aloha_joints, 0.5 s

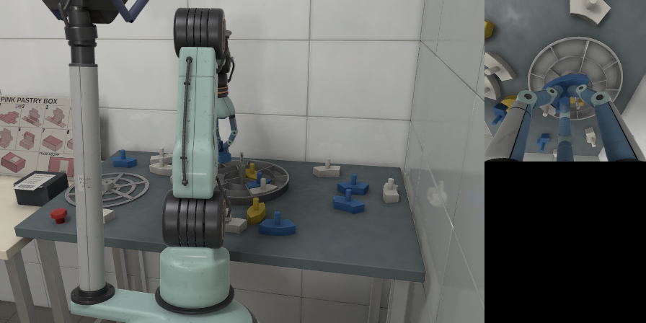R joints -11 4 99 -3 66 36, 422 79 142, 0 -1 -100, 91 -40 0, 9, tips 0 -13 146, 10 7 147, -11 6 146. Torso joints 153. Base. Camera -802 -294 600, 90 23 -37, 23 -97 -2
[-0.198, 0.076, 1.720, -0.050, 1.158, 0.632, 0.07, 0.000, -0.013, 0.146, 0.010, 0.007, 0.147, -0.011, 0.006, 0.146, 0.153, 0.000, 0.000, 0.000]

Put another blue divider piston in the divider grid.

[-0.225, 0.148, 1.800, -0.052, 1.003, 0.666, 0.00, 0.000, -0.001, 0.140, -0.006, -0.004, 0.136, 0.004, -0.003, 0.136, 0.153, 0.000, 0.000, 0.000]
